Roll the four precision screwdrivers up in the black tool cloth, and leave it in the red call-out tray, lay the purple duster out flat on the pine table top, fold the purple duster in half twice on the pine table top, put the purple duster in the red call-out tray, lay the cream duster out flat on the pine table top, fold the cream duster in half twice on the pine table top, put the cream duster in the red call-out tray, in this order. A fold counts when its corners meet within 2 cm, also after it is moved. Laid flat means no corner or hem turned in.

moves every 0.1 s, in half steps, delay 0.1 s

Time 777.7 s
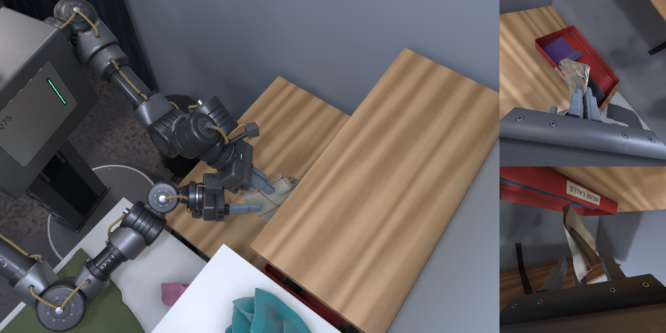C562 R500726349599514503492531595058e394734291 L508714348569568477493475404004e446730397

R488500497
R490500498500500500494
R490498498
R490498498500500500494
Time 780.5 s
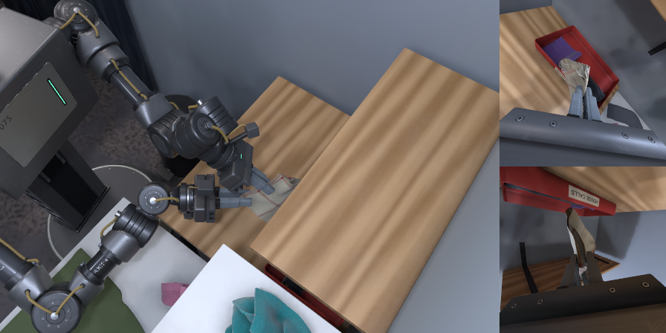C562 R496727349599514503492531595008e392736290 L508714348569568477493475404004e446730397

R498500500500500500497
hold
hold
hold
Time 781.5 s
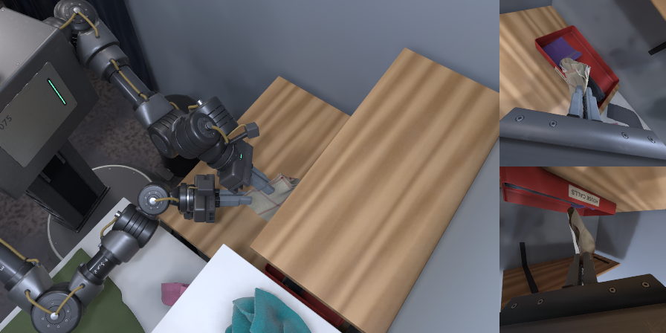C562 R496727348599514503492531595004e392736290 L508714348569568477493475404004e446730397

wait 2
R502498490490498499500 L502500500489496501500e505510512
R505496481480496499500 L504500499477490502500
R506494475474496498500 L506502500471486501500e514528534
R506494477473496499500 L506502500469486500500
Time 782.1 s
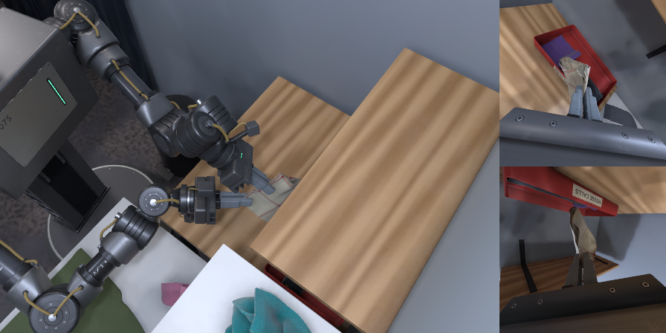C562 R497726346599513504491539592004e391733287 L509714348570566473498465406004e448733401

R508494477473496499500 L506502501471486501500
R508494477474496498500 L506500500470486503500
R508494477474496498500 L504502499470488503500
R508492477476496498500 L506504500470488503500
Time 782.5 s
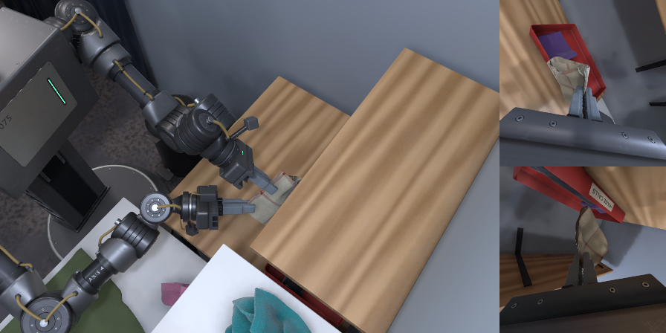C562 R498725341599513504489556582004e390728283 L510715348572561467507446416004e450738406

R511492482473496501500e502464484 L509502498470490503500
R512492485472494505500 L511502497470492505500
R514490485471494507500 L512504495470494505500
R514492485471494507500 L514506493472494505500
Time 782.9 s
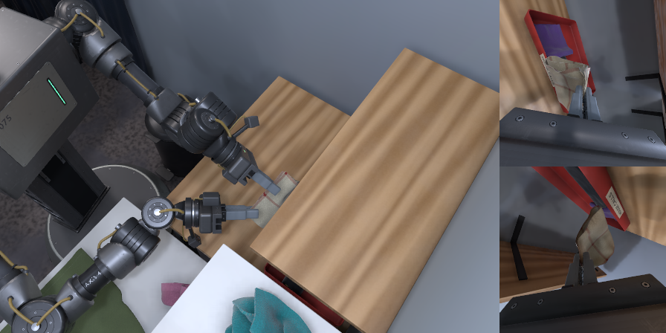C562 R501724338599515505486570570004e391721280 L512715347573555460514430430004e452741412

R514490485472494505500 L514504493472494505500
R514490485472494505500 L514504495471494507500
R514490485472494505500 L514504495471494507500
R516490485471494507500 L514504493472494505500
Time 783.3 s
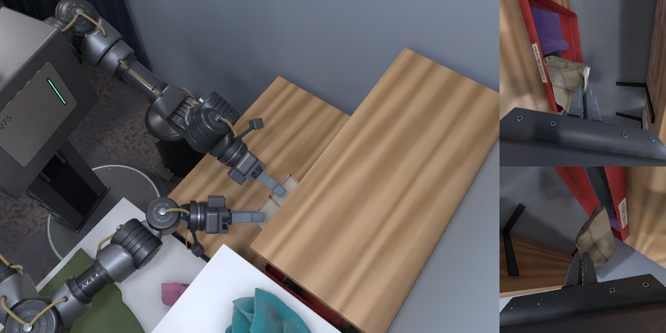C562 R504722334598520506480582554004e393714279 L515716346573550453520419446004e455743418

R518492484471494507500 L517506492472494505500
R521494483474494506500 L521506489472496505500
R531496477476498504500 L530508481476498504500e518498534
R538500471481500503500e517470513 L540508473481502501500
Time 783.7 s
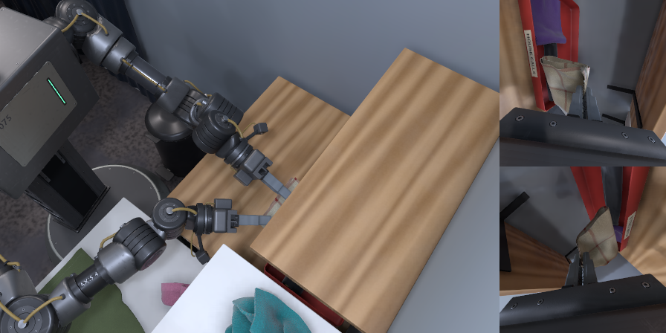C562 R508720331597525505475590536004e395708280 L519718344573543447525411463004e459743427

R548500467485502502500 L548510467485504500500
R550502465485504500500 L552510466485502500500
R550502465485504500500 L550508465485502500500
R548504465487504501500 L550508465485504500500
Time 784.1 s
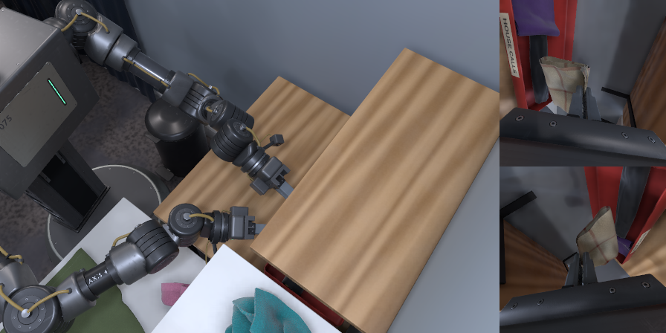C562 R516720325596527501474592528004e398704283 L527720338572538442526408471004e462740428

R544504466492502500500 L548506467
R541504467 L543506468
R539504467 L539504467498500500500
R539504469 L537506468
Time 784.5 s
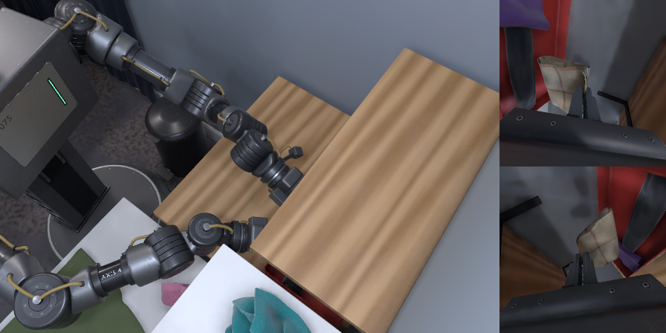C562 R526722318596527498474594522004e402703288 L537721331571534438526406477004e464735426

R538504471 L537506468
R538506472 L538504471
R536506472 L535506470
R532508473 L530508472
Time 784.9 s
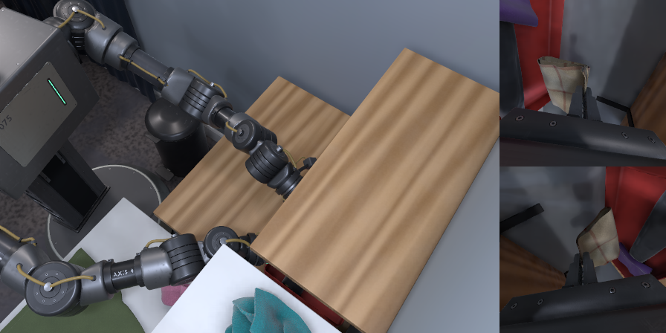C562 R534723312596527498474594522004e406703294 L545723325571534438526406478004e464727420

R524510479 L522512479
R516514487 L516514487
R510518492 L510518492
R507520496 L508518494
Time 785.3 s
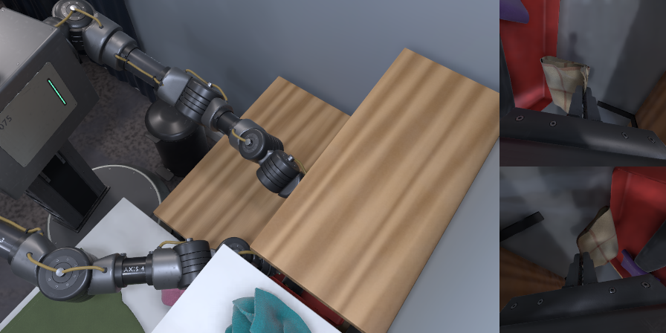C562 R540725307596527498474594522004e410704301 L551725320571534438526406478004e464719413

R506522493 L505520495
R506522493 L505520495
R505522495 L505522495
R505518497 L505518495
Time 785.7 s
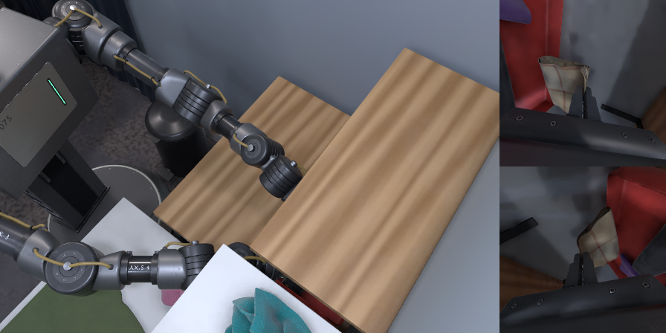C562 R541729306596527498474594522004e411706303 L552729319571534438526406477004e463719412

R503510497 L503510497
hold
R500500500
hold
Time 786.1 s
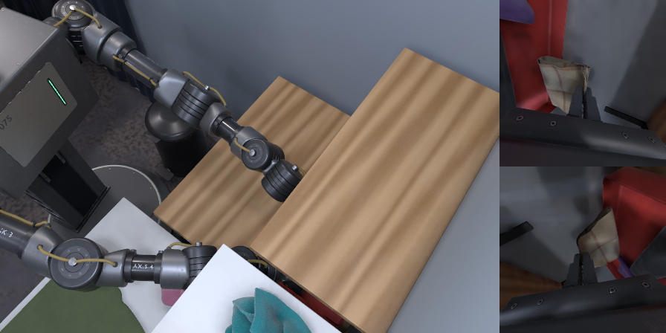C562 R542732305596527498474594522004e412707306 L553732319571534438526406478004e462718410

hold
L500500500
hold
hold
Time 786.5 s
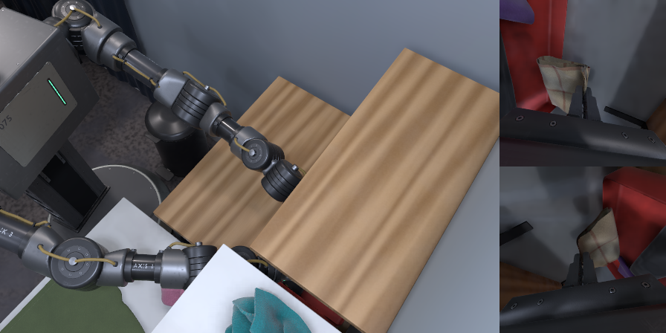C562 R542732305596527498474594522004e412707306 L553732319571534438526406477004e462718410

hold
hold
R500506500498500501500 L500508500502500500500
R500514500497500503500 L500516500501500502500
